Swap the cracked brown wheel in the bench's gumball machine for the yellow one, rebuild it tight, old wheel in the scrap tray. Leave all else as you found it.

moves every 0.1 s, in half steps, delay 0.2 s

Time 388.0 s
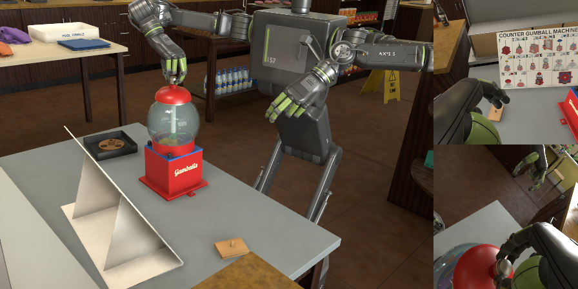C525 R472587552500600501587501450017t514531624i524563625m506564625r490540564l479539558e448551637 L549597511460587530560500580070t515495625i524411625m506411625r490459566l479461560e659551503

R503498500500588500500t505526490r500500497l500500498
R504498502500586500500r500500497l500500498
R502498503502586499500
R502498503502588499500r500501498l500501498e503470480
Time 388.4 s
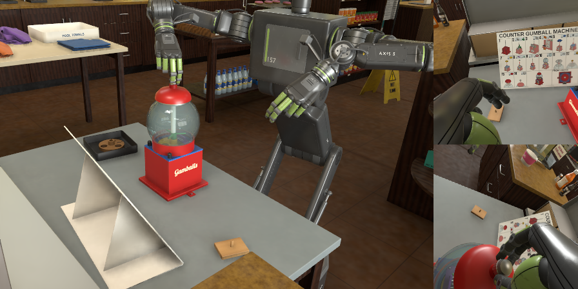C525 R472587552500600501523501403016t514532624i524562625m505563625r490540561l479540555e450547649 L549596511460587530560500580070t515495625i524411625m506411625r490459566l479461560e659551503

R502498503503590500500
R502498503503594500500e504450439
R502500503503602500500r499501498l500501498
R500500503503610500500e515446396
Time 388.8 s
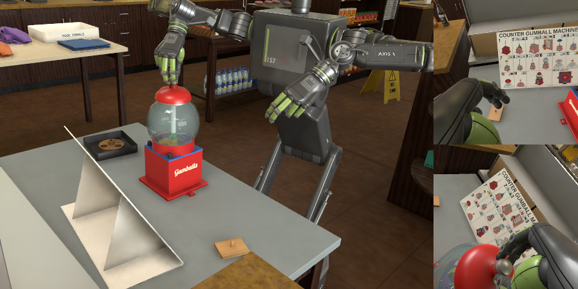C525 R472587552500600500467500406016t514532624i524563626m505563625r491540558l479540553e451542646 L549597511460587530560500580070t515495625i524411625m506410625r490459566l479461560e659551503

R498500504503614500500
R498500504503616500500i497484494r500502499e533452390
R498500504503616500500e550438400
R496498505503618500500e561432412
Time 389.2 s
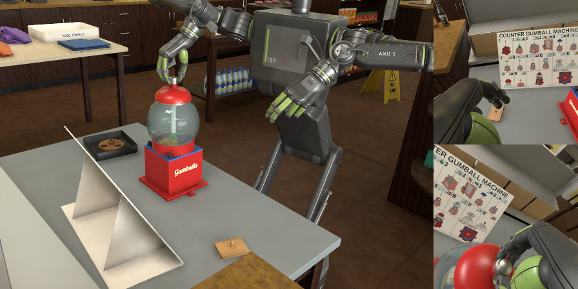C525 R472587551500600500406500466016t516532624i524563626m505562625r490541556l478541551e454531626 L549596511460587530560500580070t515495625i524411625m506411625r490459566l479461560e659551503

R496498505500618500500e556450425
R496498505500612500500t502527489m501490495e547468440
R495498506500598500500
R498498507500584500500e528490467
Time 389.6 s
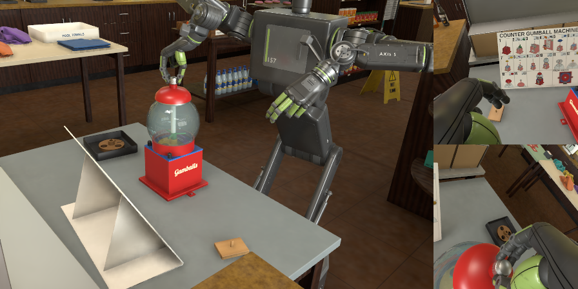C525 R473587551500600500413500550016t516531624i524562625m505562625r490543556l478541551e465518607 L550597510460586530560500580070t515495625i524411625m506410625r490459566l479461560e659551503

R498498507500572500500i497487495e538474471
R496496505499544498500e531476482
hold
hold
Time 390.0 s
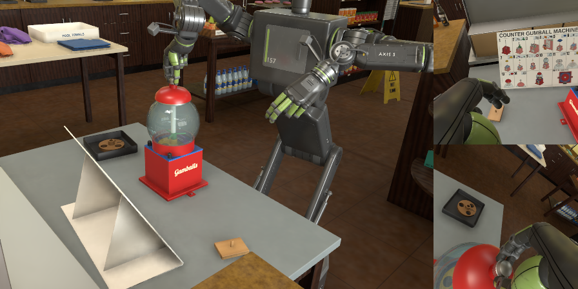C525 R473587551499600501461499592017t513530624i524560625m507562624r490543556l478541551e473514598 L549597510460587530560500580070t515495625i524411625m506410625r490459566l479461560e659551503

hold
R499496506500496500500t505522493i499491497m499492497
R499496506500490500500t502508498i500497499m500497499
R499496506499478498500t500499500i500501500m500501500
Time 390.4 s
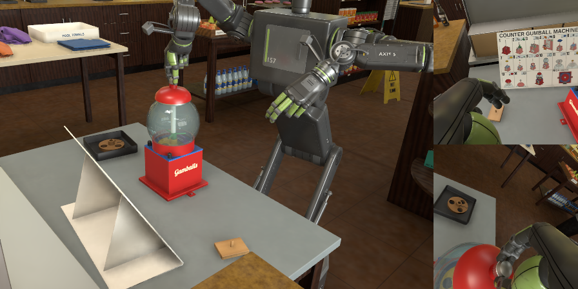C525 R472587551500600501467499595017t513530624i523561625m507562624r490543556l478541551e474513598 L549597511460586530560500580070t515495625i524411625m506411625r490459566l479461560e659551503

R499498506499462498500t499497500i499503500m500503500
R499498506499428498500t499496500i499505500m500505500
R501500504499398498500
R502500503499384498500t499500499m500502500e482484559
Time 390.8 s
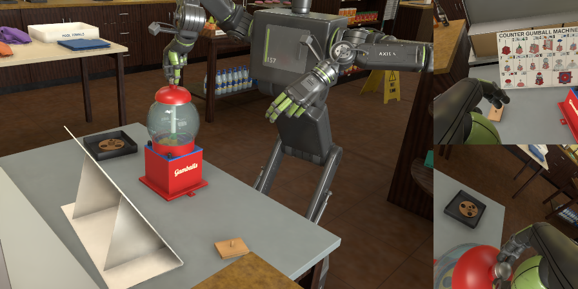C525 R472587552499600501447499585023t513525625i523563625m506564625r490543556l478541551e474512599 L549597511460587530560500580070t515495625i524411625m506411625r490459566l479461560e659551503

R503500500499382498500e464502572
R503500500499382498500t501501500i501501500r500498504l500500503
R501500502498384497500t502501500l500499503
R502498503496384498500m500501500r500499503l501497504
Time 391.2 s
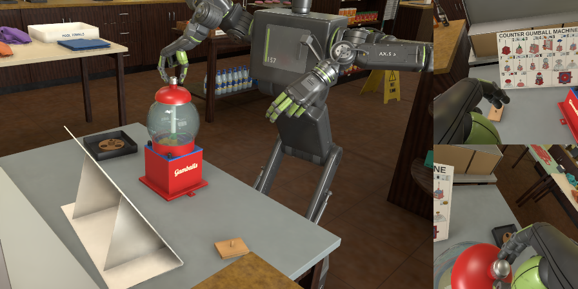C525 R472587552500600501401500516027t513525624i523566625m506567625r490543556l478541551e470510611 L550596511460586530560500580070t515495625i524411625m506411625r490459566l479461560e659551503

R502498503497384500500i500501500r500499506l501498503e442576613
R502498503497392500500r500499505l501499503
R501498502497400500500
R501498502496406501500l500500502
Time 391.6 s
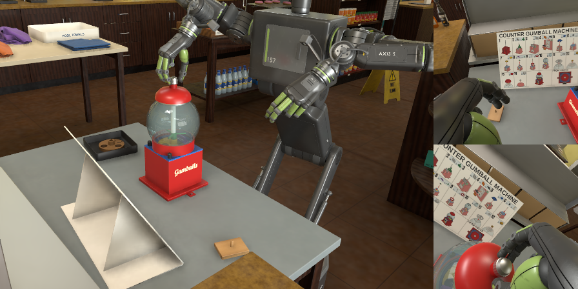C525 R472587552500600501418501443027t514525624i524567625m506568625r490541560l479539555e458521633 L549597511460586530560500580070t515495625i524411625m506411625r490459566l479461560e659551503

R500498500497414500500
R500498500497416500500
R498498501498418501500l500500501e490544513
R497498502497418502500r500500501e486552498
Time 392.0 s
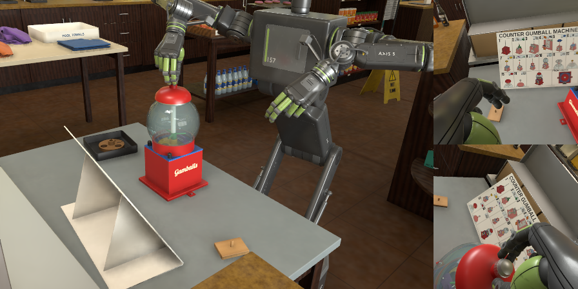C525 R472587552500600501483501402028t514526624i524568625m506568625r490540564l479539558e453534649 L549596511460587530560500580070t515495625i524411625m506411625r490459566l479461560e659551503

R498498501498416501500l500500501e483554478
R498498501500408503500r500500501e482554456
R498500501500398503500r500500501l501500501
R501500502498390501500
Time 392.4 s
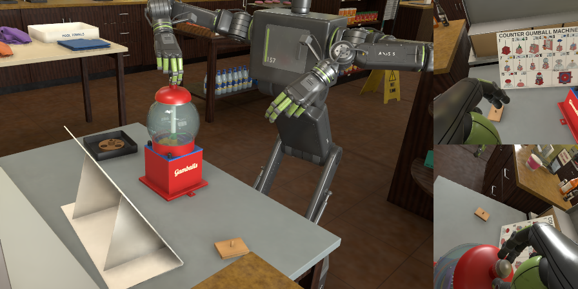C525 R472587552500600501536500407028t514526624i524568625m506568625r490540565l478539558e450545648 L549597511460587530560500580070t515495625i524411625m506411625r490459566l479461560e659551503

R503498500500390500500
R503498500500422500500
R503498500500468500500
hold
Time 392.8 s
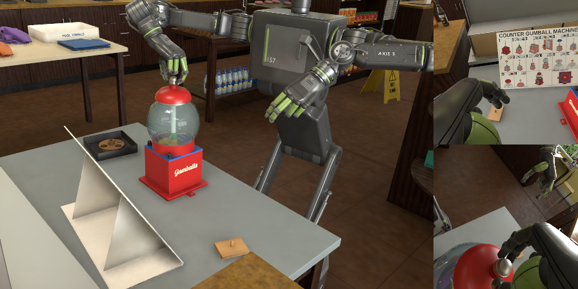C525 R472587552500600500595500468028t514526624i524568625m506568625r490540566l479539559e448551632 L549597511460587530560500580070t515495625i524411625m506411625r490459566l479461560e659551503

hold
hold
hold
R501498502500502500500t501504500i500496500m500496500
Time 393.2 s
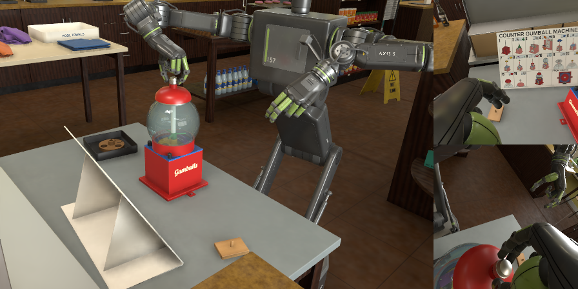C525 R472587552500600500597500475028t514526624i524568625m506568625r490540566l479539559e448551629 L549596511460587530560500580070t515495625i524411625m506411625r490459566l479461560e659551503

R501498502500504500500
R501498502498508501500i500496500m500496500
R501498502498514501500t500503500i501500500m500496500
R500498503500524500500t500499500i500499500m499500500
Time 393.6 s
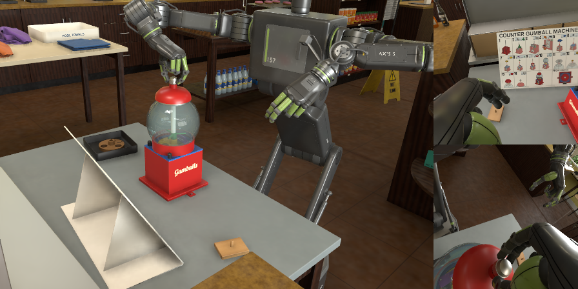C525 R472587552500600501596500473023t515528624i524565625m506566625r490540566l479539559e448551629 L549597511460587530560500580070t515495625i524411625m506411625r490459566l479461560e659551503

R500498503500538500500t501510497i499495498m500496498r500500499l500500499e500494530
R500498503500568500500t502519494i498490497m499491496r500500497l500500497
R501498504500596500500
R502496503499600498500t503517495i498491497r500500497e510482573
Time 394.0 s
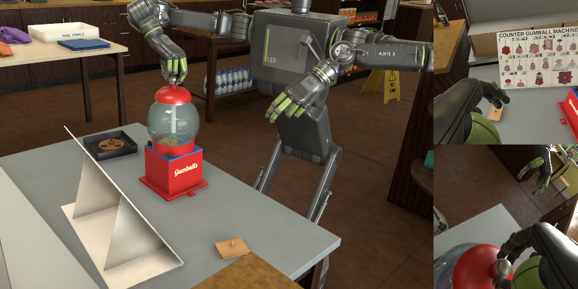C525 R472587552500600501587501450019t515530624i524564625m506564625r490540565l479539559e448550634 L549597511460587530560500580070t515495625i524411625m506411625r490459566l479461560e659551503

R502496503499594498500t503519494i498489497m500491497r500500497l501501497
R504496502500588500500t504523492i498487496m500489496
R504496502502586499500t505524491i498486496m500488495r500500497
R504498502502586499500r500500497l500500498
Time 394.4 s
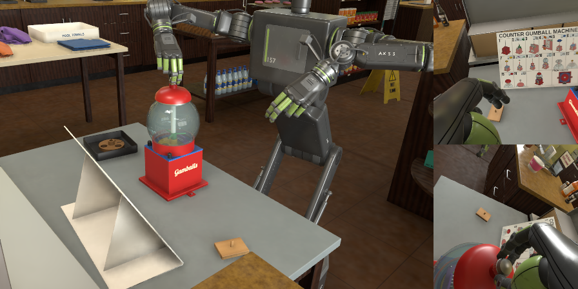C525 R472587552500600500531500405017t514532623i524564625m506564625r490540561l479539555e450548648 L549596511460587530560500580070t515495625i524411625m506410625r490459566l479461560e659551503

R504498502502588499500l500500498e502472479
R504498502502590499500m500488495r500501497e503458460
R504500502503594500500
R502500503503602500500i498486495l500501499e508446414
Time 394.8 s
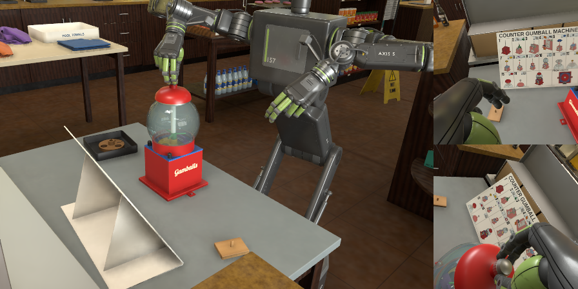C525 R472587552500600500466500406017t514532623i524563625m506564625r490540558l479540553e451544648 L549597511460587530560500580070t515495625i524411625m506411625r490459566l479461560e659551503

R500500503504610499500
R500500503506614501500r499501499
R500500503504616502500e535452386
R498500504503616500500r499502499l500501499e550436403
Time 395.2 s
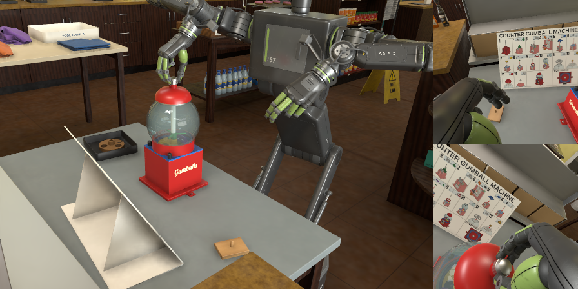C525 R472587552501600499410501456017t515532624i525563625m506563625r491541557l479541552e452533632 L549596511460587530560500580070t515495625i524411625m506411625r490459566l479461560e659551503

R498498504503618500500e563430413
R496498505503618500500e560448423
R496498505501612502500e549468438
R496498505500596500500
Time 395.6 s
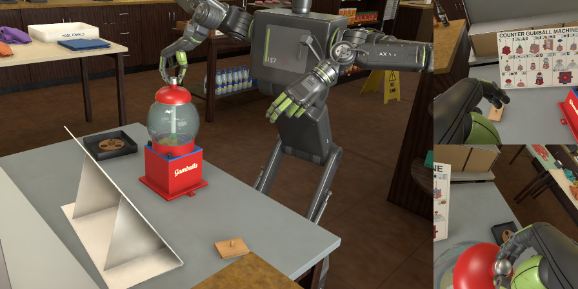C525 R473587551500600500405500530017t515531624i525563625m506562624r490543556l478542551e462521610 L549597510460587530560500580070t515495625i524411625m506411625r490459566l479461560e659551503

R495498506500580500500e523492468
R495498506500570500500e537474472
R496496505498546501500t506526490i497489496m499490496e533474480
R496496505
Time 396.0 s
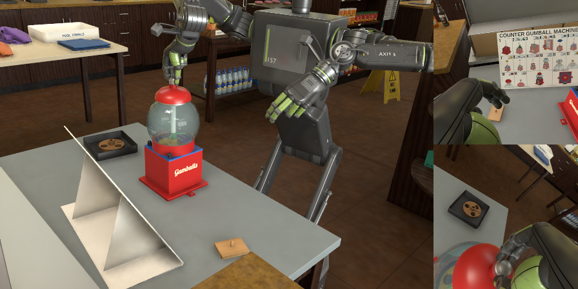C525 R473587551500600501455499589017t514530624i524561625m506562624r490543556l478542551e470516600 L549597510460587530560500580070t515495625i524411625m506410625r490459566l479461560e659551503

R496496505499502498500
hold
Rt505522493i499491497m500493497
R496498505500496500500t502509498i500497499m500497499
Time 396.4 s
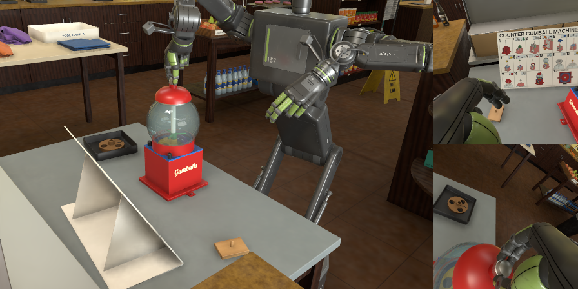C525 R473587551500600500468500595017t514530624i523562625m505561624r490543556l478542551e474513598 L549597511460586530560500580070t515495625i524411625m506411625r490459566l479461560e659551503

R496498505500490500500t500499500i500501500m500501500
R496498505500480500500t500497500i500503500m500503500
R496498505499464498500t500497500i500504500m500504500
R500498503499432498500i500503500
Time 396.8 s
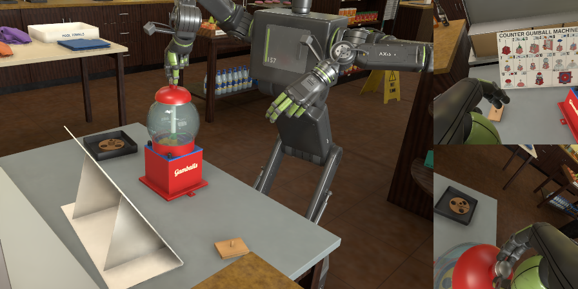C525 R473587552500600501465499594019t514528624i524562625m505562625r490543556l478542551e474513598 L549597511460586530560500580070t515495625i524411625m506411625r490459566l479461560e659551503

R502500503499402498500t500500499e493482540
R502500503499386498500
R502498503499382498500e461506572
R502498503497384500500
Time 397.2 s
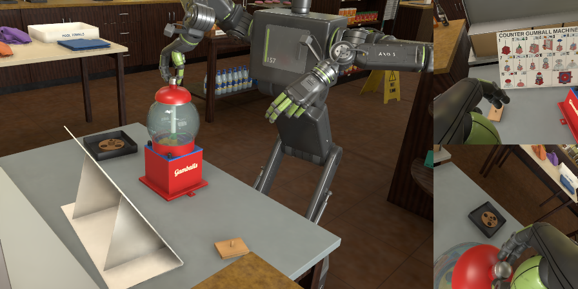C525 R472587552500600501419500558026t515525624i524566625m505566625r490543556l478542551e473510603 L549597511460586530560500580070t515495625i524411625m506410625r490459566l479461560e659551503

R501500504497384500500i500501500m500501500r500498504l500498504
R502500503497384500500
R504498502497384500500r500499504e443574610
R501498502497390500500r500500502
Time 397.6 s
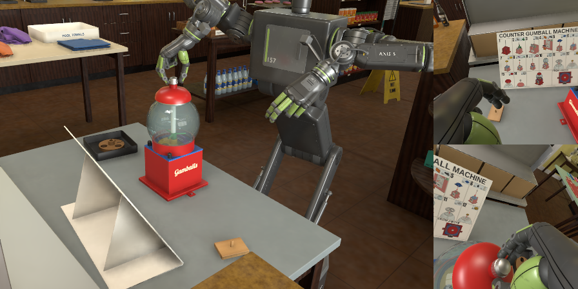C525 R472587552500600500401500485026t514525624i524566625m505566625r490542556l478541551e464513621 L549596511460586530560500580070t515495625i524411625m506411625r490459566l479461560e659551503

R500498503497400500500i500499500l501500501
R501498502497406500500
R500498500497412500500t500500501
R500498500498416501500m501500500
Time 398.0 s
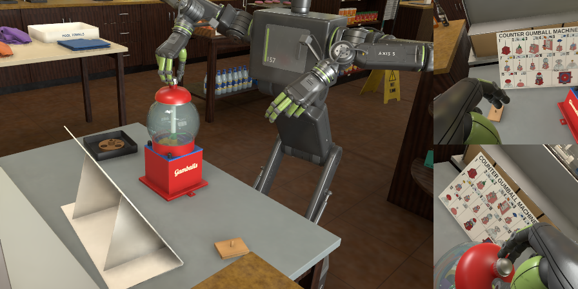C525 R472587552500600500451500413027t514525623i524567625m505567625r490541561l478540555e454528643 L549597511460587530560500580070t515495625i524411625m506411625r490459566l479461560e659551503

R500498500497418502500
R498498501497418502500e488548497
R497498502498418501500r500500502l500500501e483560480
R497500502501410502500i500501500l500500502e482558459
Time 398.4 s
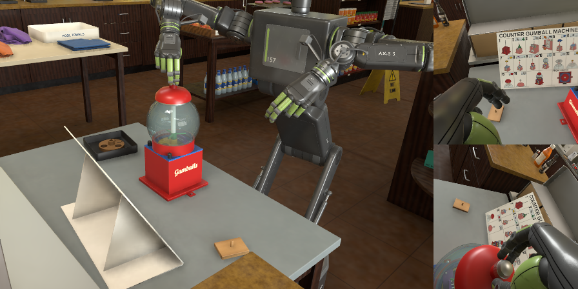C525 R472587552500600500512500401027t514525624i524567625m506567625r490541561l478540555e452538650 L549597511460587530560500580070t515495625i524411625m506411625r490459566l479461560e659551503

R498498501500400503500m500501500r500500502l501499503
R501498502498390501500r500500502
R503498500500386500500r500500502
R503498500500418500500l500500501
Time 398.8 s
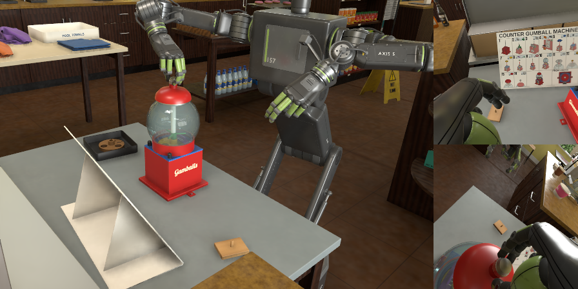C525 R472587552499600501574501433028t514525624i524568625m506568625r490541563l479539558e449549642 L549597511460587530560500580070t515495625i524411625m506411625r490459566l479461560e659551503

R503498500500464500500r500499501
Rr500499501
Rl500500501
Rr500500501
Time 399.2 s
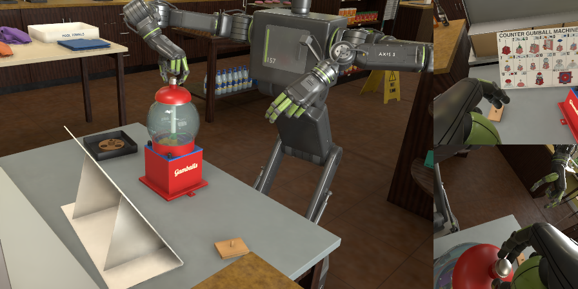C525 R472587552500600501597500475028t514525624i524568625m506568625r490541565l479539559e448551629 L549597510460587530560500580070t515495625i524411625m506410625r490459566l479461560e659551503

hold
Rt501506500i500496500m500496500
R501498502500502500500
R502498503498506501500m500496500
